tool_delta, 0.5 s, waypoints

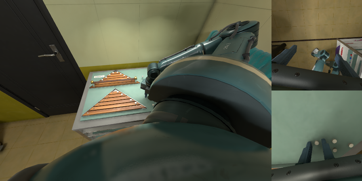R 87 476 369, 0 100 0, 88 0 -48, 28. L -486 265 -246, -1 100 0, 13 0 99, 110. Base. Head -51 48. Camera 503, 0 75 67, 100 0 0

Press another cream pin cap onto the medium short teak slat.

R500500504500500500472 L500500500 B500500500
